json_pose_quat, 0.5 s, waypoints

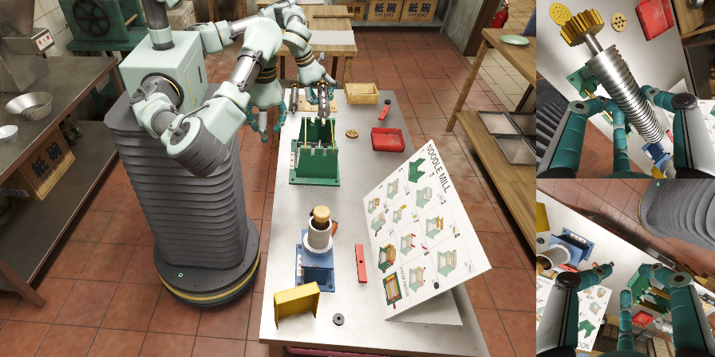R 364 -268 341, 0 0 -100, 0 100 0, 44, tips 0 -30 147, 26 15 147, -26 15 147. L 525 63 243, 40 1 -92, 92 0 40, 27, tips 0 32 147, 5 -16 140, -5 -16 139. Base. Camera 448 -985 853, -8 72 -69, 100 9 -3
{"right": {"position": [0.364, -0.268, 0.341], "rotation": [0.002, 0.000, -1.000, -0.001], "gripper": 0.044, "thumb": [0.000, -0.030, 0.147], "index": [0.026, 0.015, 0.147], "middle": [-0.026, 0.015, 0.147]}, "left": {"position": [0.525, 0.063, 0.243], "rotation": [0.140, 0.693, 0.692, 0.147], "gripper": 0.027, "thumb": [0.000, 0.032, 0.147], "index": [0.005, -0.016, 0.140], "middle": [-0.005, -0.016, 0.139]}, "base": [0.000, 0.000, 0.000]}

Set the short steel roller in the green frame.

{"right": {"position": [0.363, -0.268, 0.341], "rotation": [0.001, 0.000, -1.000, -0.001]}, "left": {"position": [0.531, 0.006, 0.195], "rotation": [0.194, 0.682, 0.677, 0.196], "gripper": 0.012, "thumb": [0.000, -0.012, 0.120], "index": [-0.017, 0.010, 0.114], "middle": [0.016, 0.010, 0.116]}}
